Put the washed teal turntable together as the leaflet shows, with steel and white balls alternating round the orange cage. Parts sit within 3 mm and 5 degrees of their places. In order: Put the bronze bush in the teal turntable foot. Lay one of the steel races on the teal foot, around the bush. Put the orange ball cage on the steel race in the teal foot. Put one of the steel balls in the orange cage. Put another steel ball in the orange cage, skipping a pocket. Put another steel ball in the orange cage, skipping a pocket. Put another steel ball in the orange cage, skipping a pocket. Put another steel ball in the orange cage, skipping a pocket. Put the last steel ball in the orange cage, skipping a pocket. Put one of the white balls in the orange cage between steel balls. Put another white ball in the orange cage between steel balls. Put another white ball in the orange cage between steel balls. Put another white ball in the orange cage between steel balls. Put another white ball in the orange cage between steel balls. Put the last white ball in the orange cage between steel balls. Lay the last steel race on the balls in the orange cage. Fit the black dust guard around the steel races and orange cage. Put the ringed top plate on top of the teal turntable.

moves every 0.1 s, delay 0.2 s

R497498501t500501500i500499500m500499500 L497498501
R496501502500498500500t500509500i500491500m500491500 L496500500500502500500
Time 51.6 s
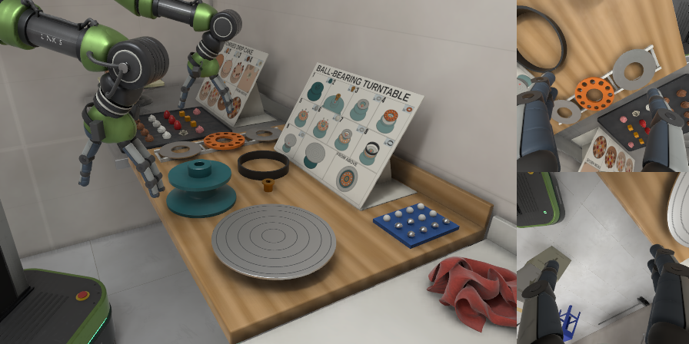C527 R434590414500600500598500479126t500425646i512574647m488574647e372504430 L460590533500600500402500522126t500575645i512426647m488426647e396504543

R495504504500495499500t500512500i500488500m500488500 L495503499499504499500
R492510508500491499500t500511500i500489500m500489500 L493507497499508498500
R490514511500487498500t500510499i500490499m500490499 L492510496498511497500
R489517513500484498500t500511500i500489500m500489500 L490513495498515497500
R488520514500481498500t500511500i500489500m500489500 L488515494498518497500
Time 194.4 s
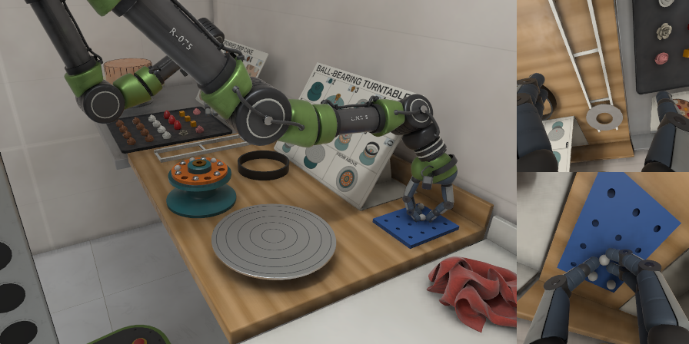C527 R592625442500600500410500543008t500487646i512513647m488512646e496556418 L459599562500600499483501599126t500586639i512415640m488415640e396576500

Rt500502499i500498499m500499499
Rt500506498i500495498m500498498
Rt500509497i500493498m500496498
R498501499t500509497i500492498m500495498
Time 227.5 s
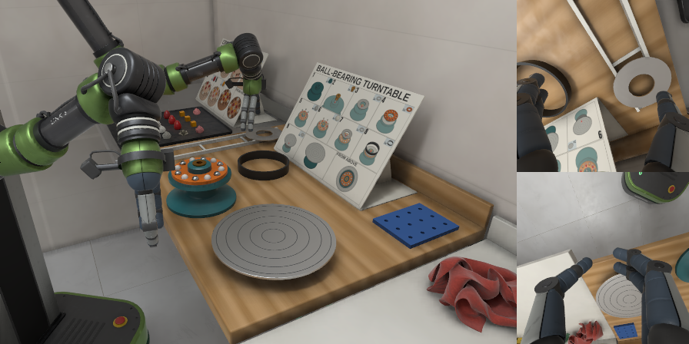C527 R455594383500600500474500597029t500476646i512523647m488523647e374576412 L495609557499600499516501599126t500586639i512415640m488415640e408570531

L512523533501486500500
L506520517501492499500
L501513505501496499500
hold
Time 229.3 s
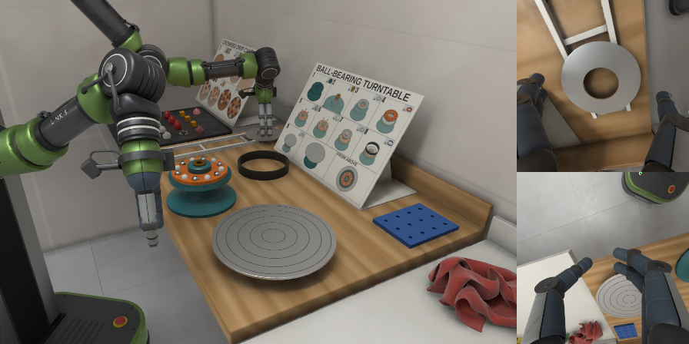C527 R455594383500600500474500597029t500476646i512523647m488523647e374576412 L503621576500600500491500600126t500586639i512415640m488415640e420561539

L500514499
L499509500
hold
L499500500
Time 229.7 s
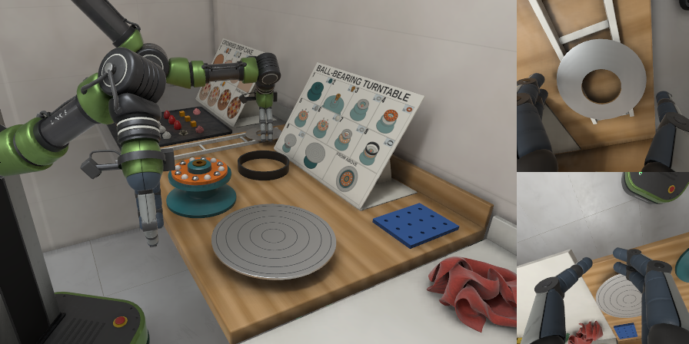C527 R455594383500600500474500597029t500476646i512523647m488523647e374576412 L503626576499600500491500600126t500586639i512415640m488415640e421561539

hold
hold
Lt500485506i500512507m500513507
Li500518507m500518507
Lt500486505i500515506
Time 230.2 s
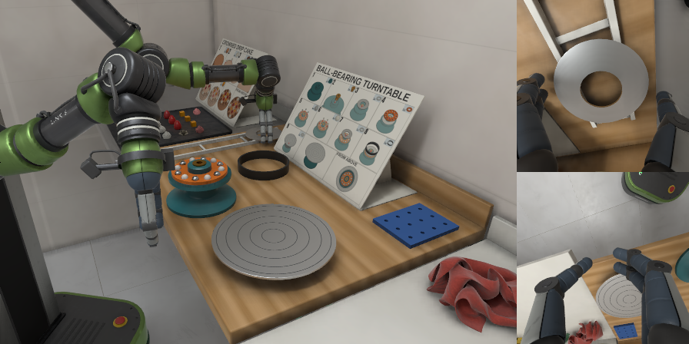C527 R455594383500600500474500597029t500476646i512523647m488523647e374576412 L503627576500600500491500600126t500586639i512415640m488415640e421561539

Lt500488502i500509502m500510502
Lt500490501i500509502m500510502
Lt500489501i500510502m500512503
Lt500486502m500513503
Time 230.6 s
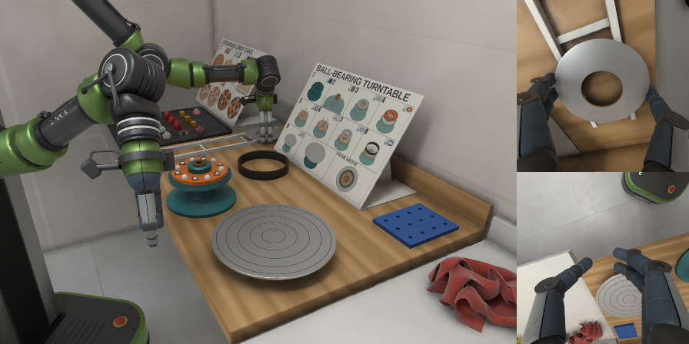C527 R455594383500600500474500597029t500476646i512523647m488523647e374576412 L503627576500600500491500600125t500571645i512429646m488429646e421561539

Lt500481503
Lt500476503
Lt500471504
hold
hold
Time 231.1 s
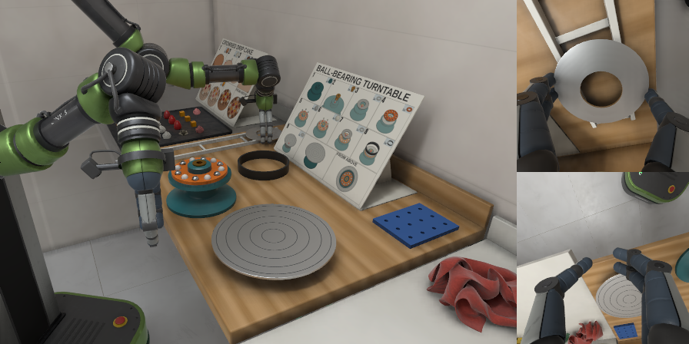C527 R455594383500600500474500597029t500476646i512523647m488523647e374576412 L503627576500600500491500600122t500568644i512429645m488429645e421561539

hold
L499491499
L499485499500501500500
L497480494500504500500
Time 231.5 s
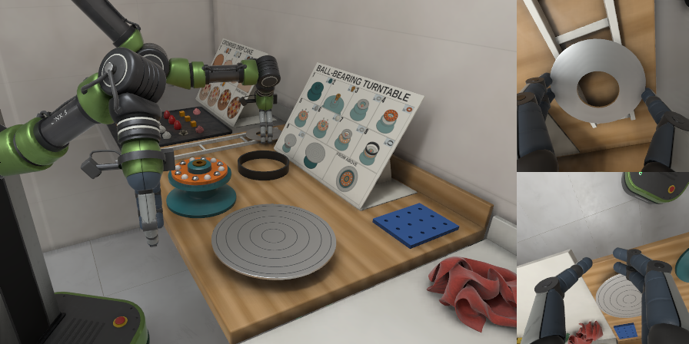C527 R455594383500600500474500597029t500476646i512523647m488523647e374576412 L503627576500600500491500600122t500564645i512425644m488425644e421561539

L494480487500507500500
L488479472499512500500
L484477459500516500500
L479477448500518500500
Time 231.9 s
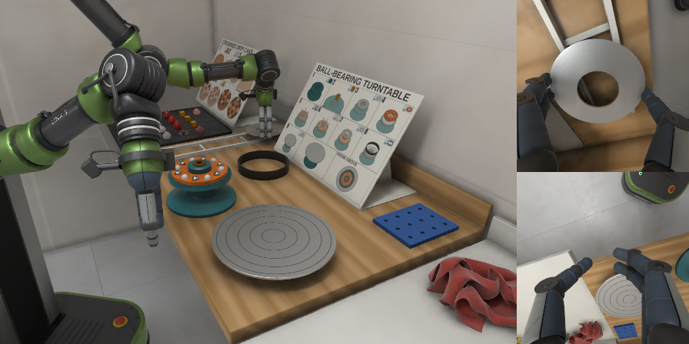C527 R455594383500600500474500597029t500476646i512523647m488523647e374576412 L503622574500600500495500600122t500564645i512425644m488425644e419562538

L478478444500518500500
L477479442499517500500
L477480441499517500500
L477482441499517500500
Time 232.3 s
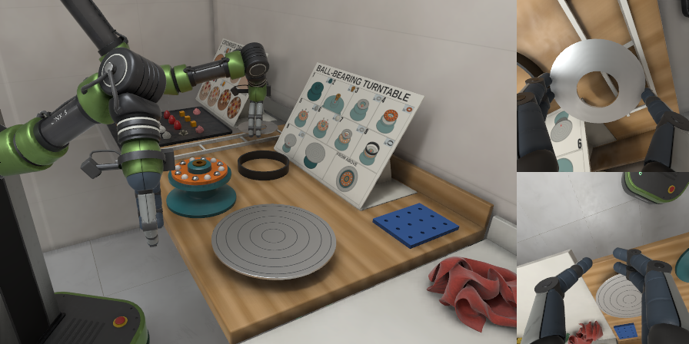C527 R455594383500600500474500597029t500476646i512523647m488523647e374576412 L497615558500600500515500599122t500564645i512425644m488425644e409569531

L477483441500517500500
L477483441500516500500
L477483441499516500500
L477484440499516501500
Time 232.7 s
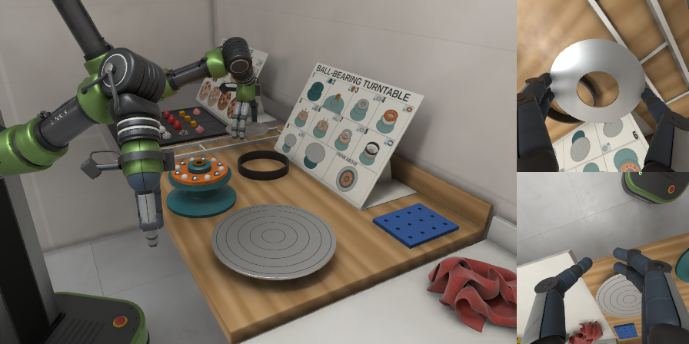C527 R455594383500600500474500597029t500476646i512523647m488523647e374576412 L489608538500600500536500593122t500564645i512425644m488425644e399574524

L477486440499517501500
L478486440499517500500
L477487441499517500500
L477487440499517500500
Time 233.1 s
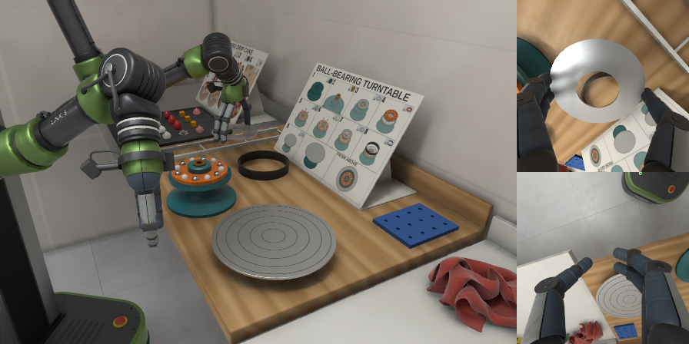C527 R455594382500600500474500597029t500476646i512523647m488523647e374576412 L481603517500600500553500585122t500564645i512425644m488425644e392576520

L477488440500517500500
L477491440500518501500
L477493441499518501500
L478498444499519500500
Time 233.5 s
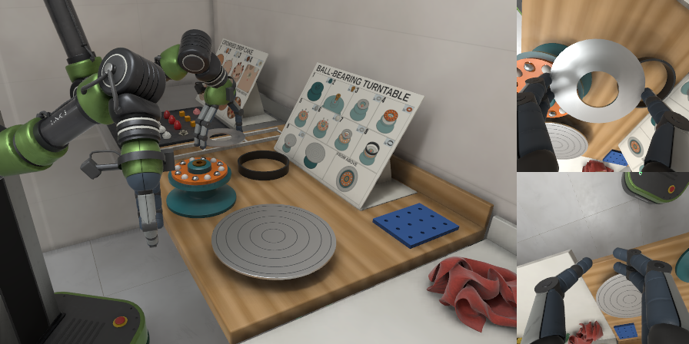C527 R455594382500600500474500597029t500476646i512523647m488523647e374576412 L473599495500600500570500572122t500564645i512425644m488425644e388577515

L480504450499518500500
L486510465499514500500
L492513480499510500500
L497510493499505500500
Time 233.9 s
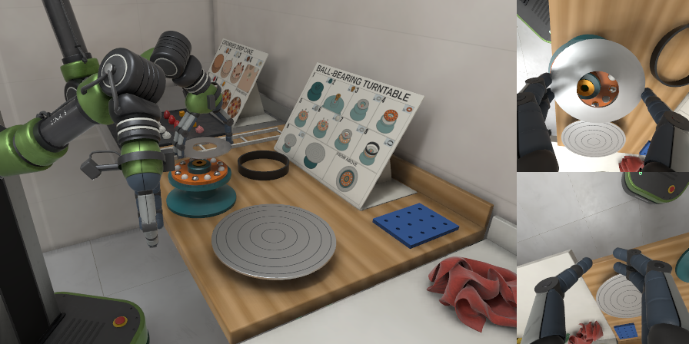C527 R455594382500600500474500597029t500476646i512523647m488523647e374576412 L466598475500600500584500554122t500564645i512425644m488425644e386577511

L498505499
hold
hold
hold
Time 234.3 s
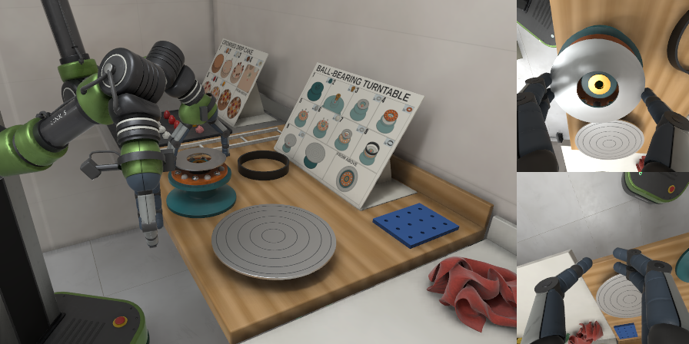C527 R455594382500600500474500597029t500476646i512523647m488523647e374576412 L464602470500600500589500546122t500564645i512425644m488425644e384577511

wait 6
L499499501
hold
L500499502
hold
L499499501
hold
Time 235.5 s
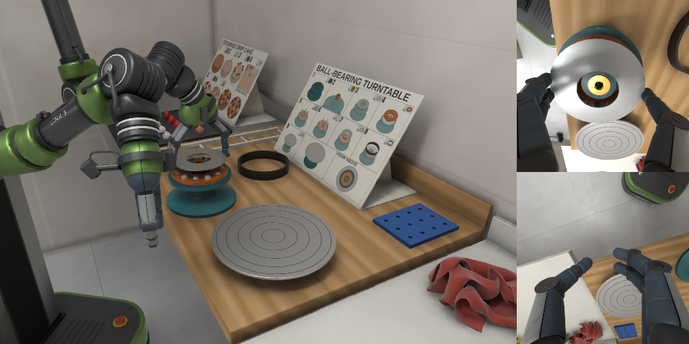C527 R455594382500600500474500597029t500476646i512523647m488523647e374576412 L464602470500600499589500546122t500564645i512425644m488425644e384577511

hold
L499502502
L499506503
L499510503
L499511502
L499508501
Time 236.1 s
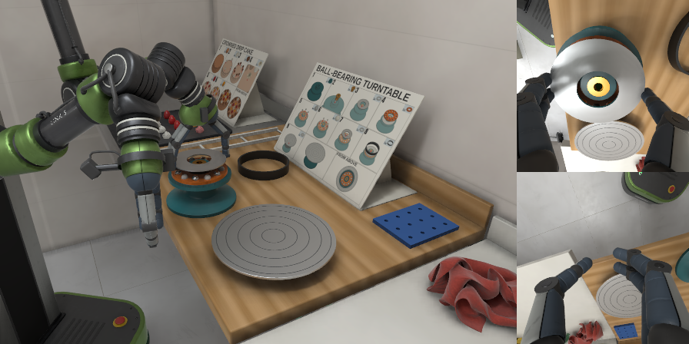C527 R455594382500600500474500597029t500476646i512523647m488523647e374576412 L464603471500600499589500546122t500564645i512425644m488425644e384577512

hold
hold
hold
hold
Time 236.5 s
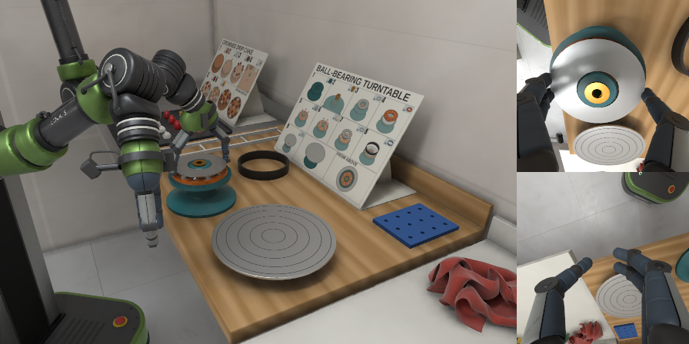C527 R455594382500600500474500597029t500476646i512523647m488523647e374576412 L464607471500600499589500546122t500564645i512425644m488425644e383577513

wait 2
Lt500499500i500507502m500509503
Lt500499500i500500501m500500501
L499498500t500501500i500498500m500498500
L499496500t500501501i500497500m500497500
L499490501t500503501i500497500m500497500
L500483502t500509500i500495498m500495498
L506479509501496500500t500517495i500490494m500490494
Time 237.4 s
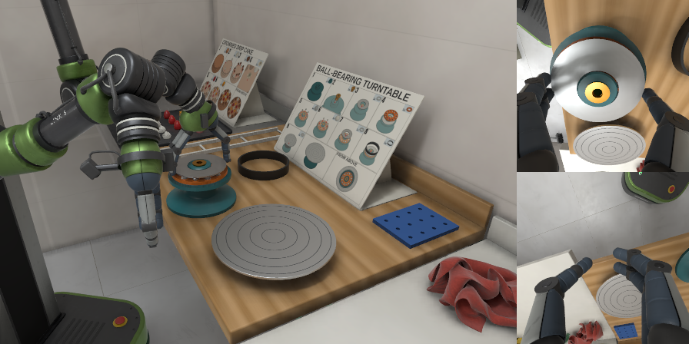C527 R455594382500600500474500597029t500476646i512523647m488523647e374576412 L464606471500600499589500546126t500566645i512422644m488422644e383577513

L515478518501492500500t500523489i500483489m500484489
L526484531500488500500t500520488i500485490m500485490
L535490541500486500500i500493494m500493494
L540499548500485500500m500499499
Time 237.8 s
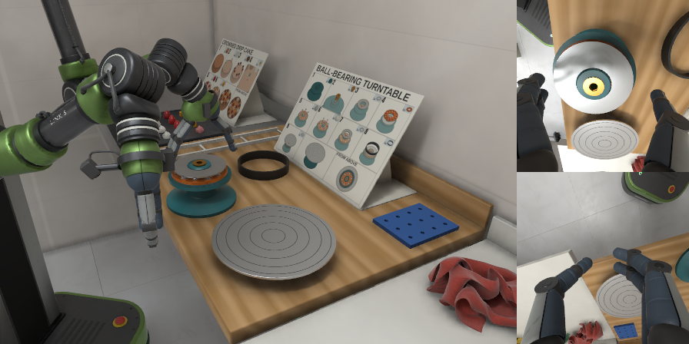C527 R455594382500600500474500597029t500476646i512523647m488523647e374576412 L466600473500600500587500550126t500583641i512412639m488412639e385577511

L542505550500485500500i500501500m500501500
L542512549500485500500
L541517548500486500500
L540523546501486499500
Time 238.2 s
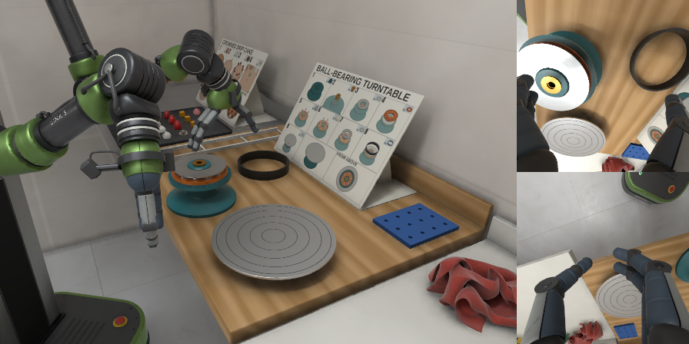C527 R455594382500600500474500597029t500476646i512523647m488523647e374576412 L479599489499600499577501564126t500595632i512406634m488405633e394575512

L538527545501486499500
L534532540501486499500
L528534534500488499500
L518531522500491499500
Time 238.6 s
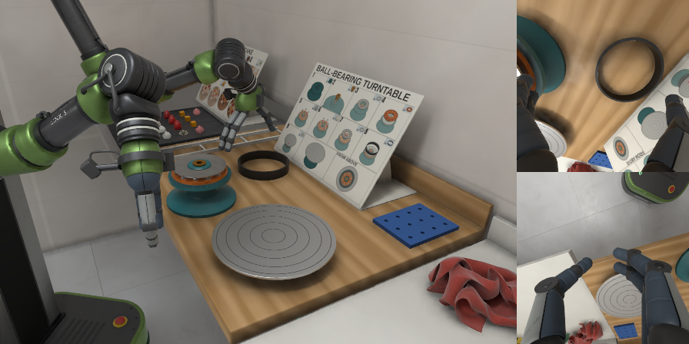C527 R455594382500600500474500597029t500476646i512523647m488523647e374576412 L494606505499600499564501577126t500595632i512406633m488406634e403572515

L509525511500495499500
L502514503
hold
L499501500
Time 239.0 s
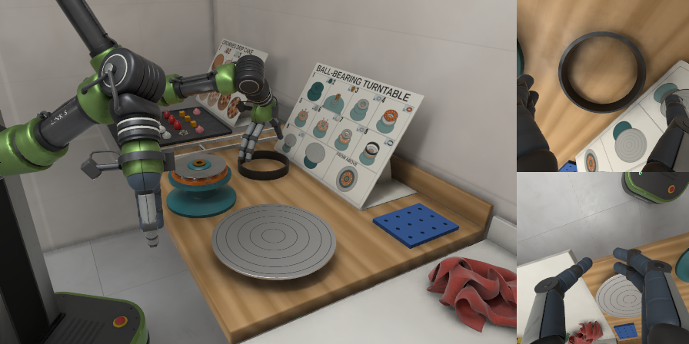C527 R455594383500600500474500597029t500476646i512523647m488523647e374576412 L502617514499600499554501584126t500595632i512406633m488406634e408569517

hold
hold
hold
hold
L498504499
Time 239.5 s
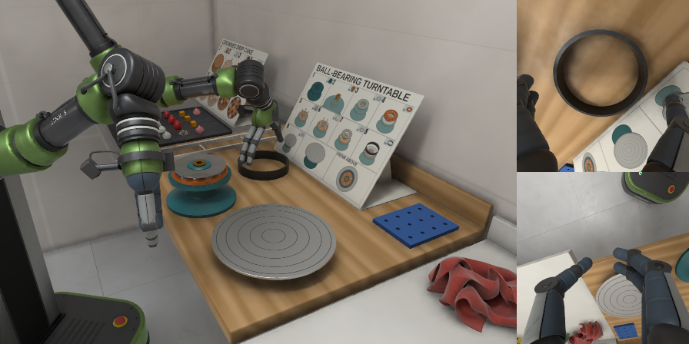C527 R455594382500600500474500597029t500476646i512523647m488523647e374576412 L502619515500600499554501584126t500595632i512406633m488406634e408569517

L498510498
L499515499
L499517499
L499515500
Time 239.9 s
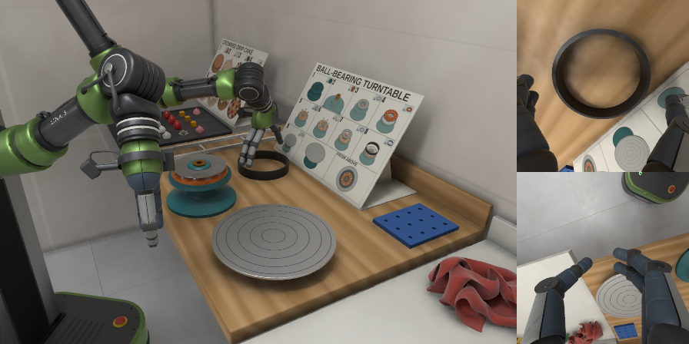C527 R455594382500600500474500597029t500476646i512523647m488523647e374576412 L502621514500600499554501584126t500595632i512406633m488406634e408569517

L499513500
L499508500
hold
hold
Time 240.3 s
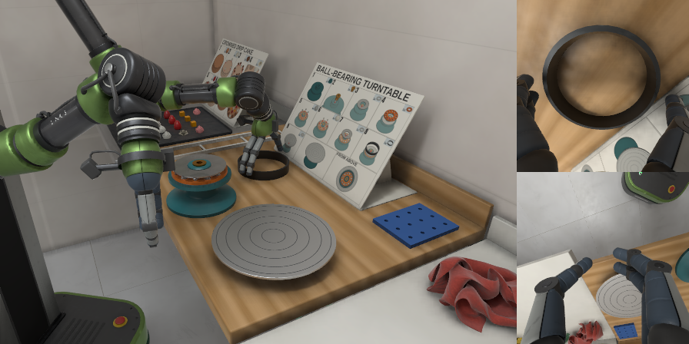C527 R455594382500600500474500597029t500476646i512523647m488523647e374576412 L502627514500600499554501584126t500595632i512406633m488406634e408569517

hold
Lt500495504i500505504m500505504
hold
Lt500496503
Lt500493505i500505503m500505504
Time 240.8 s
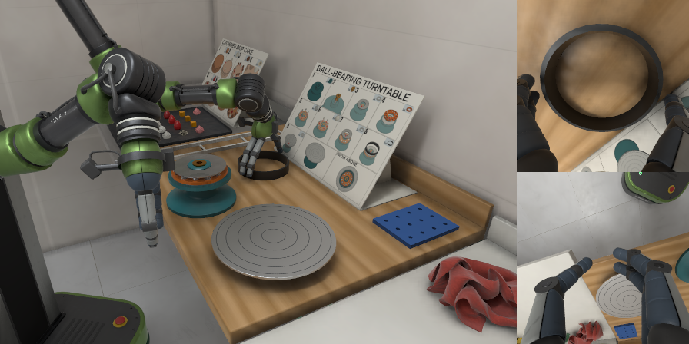C527 R455594382500600500474500597029t500476646i512523647m488523647e374576412 L502627514500600499554501584126t500593634i512408635m488408635e408569517

Lt500493505i500508505m500507505
Lt500493505m500508505
Lt500493504i500506504m500508505
Lt500496502i500501501m500504502
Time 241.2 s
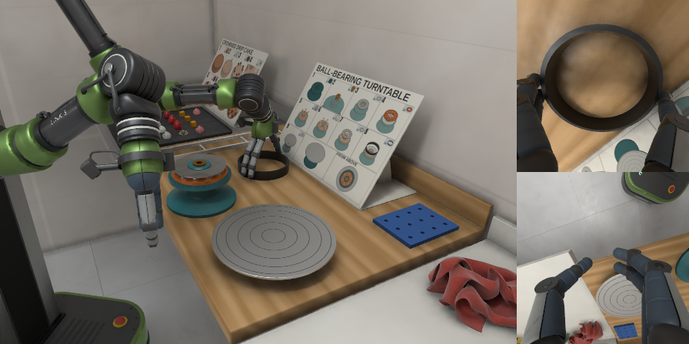C527 R455594382500600500474500597029t500476646i512523647m488523647e374576412 L502627514500600499554501584126t500586639i512415640m488414640e408569517

Lt500492504i500504502m500506503
L499500501500499500500t500489505i500508503m500509504
L499495500t500487505i500509503m500510504
L499485500500500500500t500488505
L496470496500503500500i500508504
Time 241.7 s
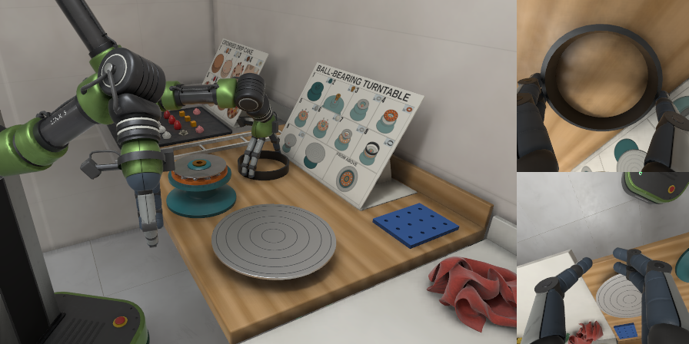C527 R455594382500600500474500597029t500476646i512523647m488523647e374576412 L502627514500600499554501584126t500584641i512416641m488416641e408569517

L490455491500505500500m500511505
L482448482500508500500
L475447474500510500500
L468453466500512500500
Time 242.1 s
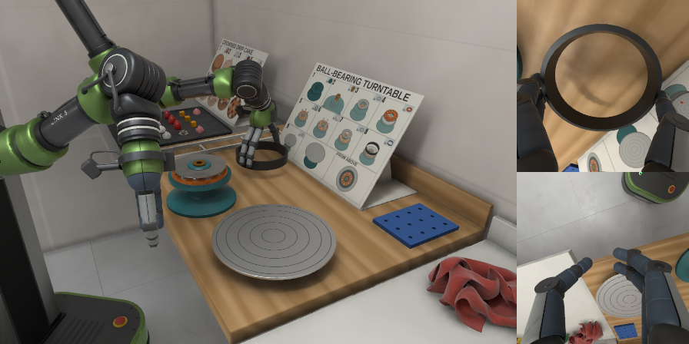C527 R455594383500600500474500597029t500476646i512523647m488523647e374576412 L500616512500600499557500582126t500583641i512416640m488416641e407570517

L464459460500513500500
L460467456500513501500
L458474454500514501500
L456481452500514501500
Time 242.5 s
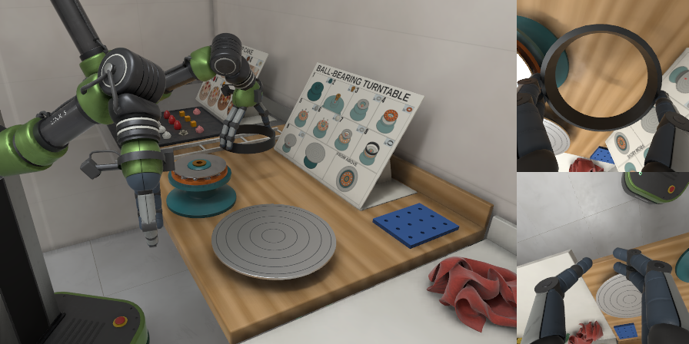C527 R455594382500600500474500597029t500476646i512523647m488523647e374576412 L490600500501600500568500573126t500583641i512416641m488416641e401572514

L455488451500515501500
L456496451499515501500
L458505454499515501500
L465512462499513500500
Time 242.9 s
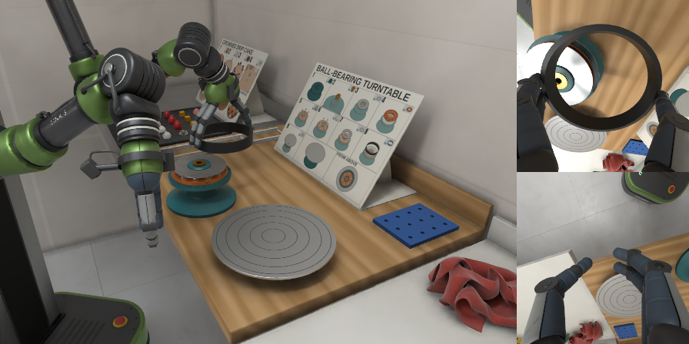C527 R455594382500600500474500597029t500476646i512523647m488523647e374576412 L475594483500600500580500560126t500583641i512416641m488416641e393575511

L476516475500510500500
L487515487500507500500
hold
L498504499
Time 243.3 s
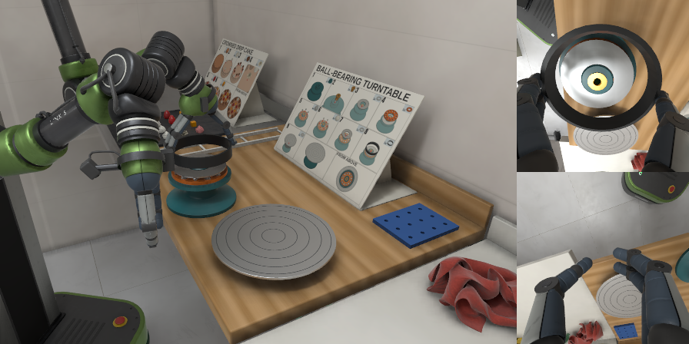C527 R455594382500600500474500597029t500476646i512523647m488523647e374576412 L464598471500600500588500548126t500583641i512416641m488416641e386576510

hold
hold
hold
hold
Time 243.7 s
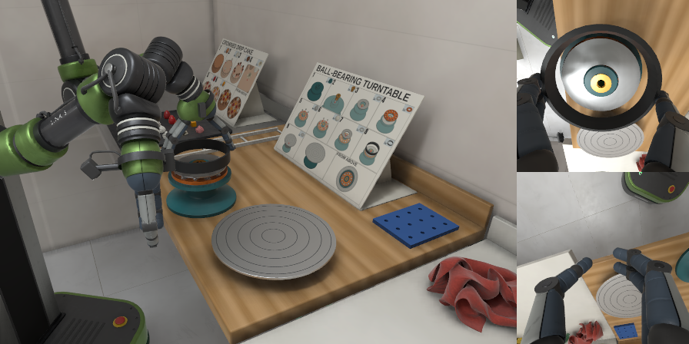C527 R455594382500600500474500597029t500476646i512523647m488523647e374576412 L463600470500600500589500546126t500583641i512416641m488416641e384577511

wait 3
L499502500
L499506500
L499510500
L499511500
L499512500
L499512501
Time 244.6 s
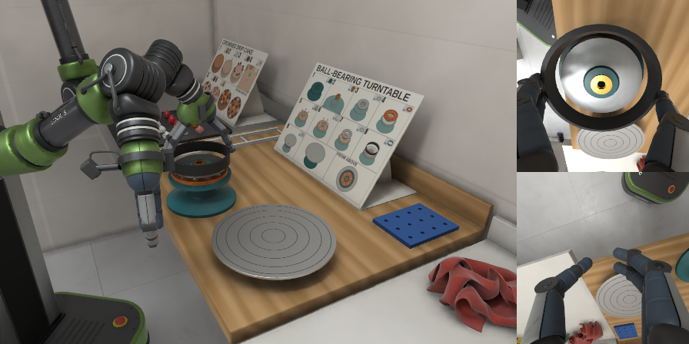C527 R455594382500600500474500597029t500476646i512523647m488523647e374576412 L463602470500600500589500546126t500583641i512416641m488416641e384577511

L499512501
L499511501
Lt500490504i500509504
L499503500
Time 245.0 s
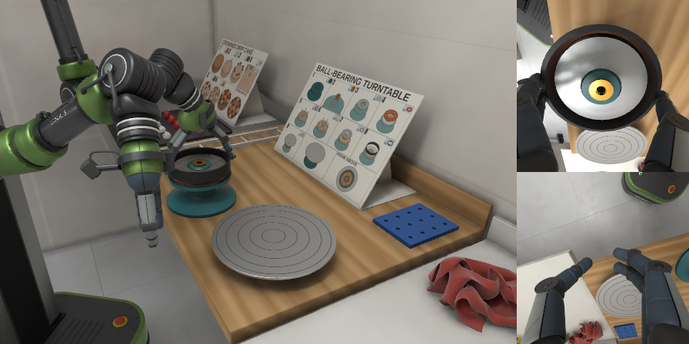C527 R455594382500600500474500597029t500476646i512523647m488523647e374576412 L463606470500600500589500546126t500583641i512416641m488416641e383577512

L499500500
hold
hold
hold
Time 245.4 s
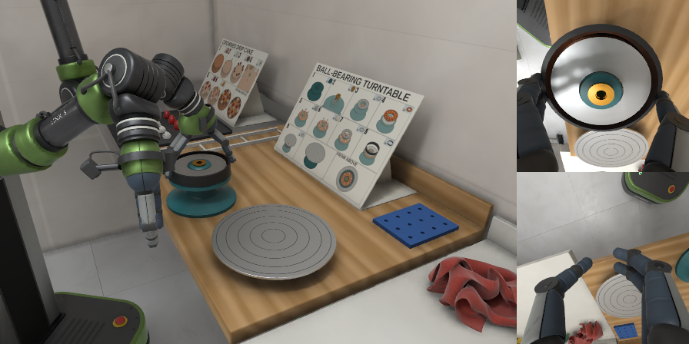C527 R455594382500600500474500597029t500476646i512523647m488523647e374576412 L463608470500600500589500546126t500583640i512417641m488417641e382578513

hold
Lt500495503i500504502m500505503
L499498501t500500501i500500501m500500501
Lt500501499i500498499m500499499
L499496501t500502498i500497498m500498498
L499489500t500503497i500496497m500496497
L499480500t500509494i500492494m500490493
